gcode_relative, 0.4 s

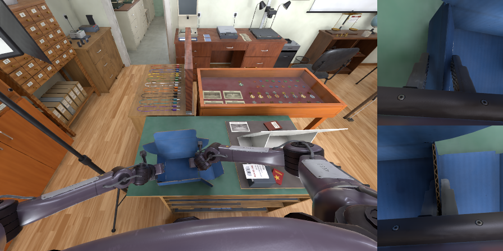R 462 -105 18, 39 0 -92, 1 -100 0, 3. L 445 115 48, 47 -23 -85, -1 -97 26, 30. Base. Camera 124 -8 787, 63 -8 -77, -12 -99 0

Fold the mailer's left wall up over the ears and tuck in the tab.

T1 G91 G1 X0.1 Y-0.4 Z-0.1 A0.0 B0.0 C0.0 S3.2
T2 G91 G1 X0.2 Y4.3 Z-16.1 A13.1 B-0.2 C0.0 S15.0
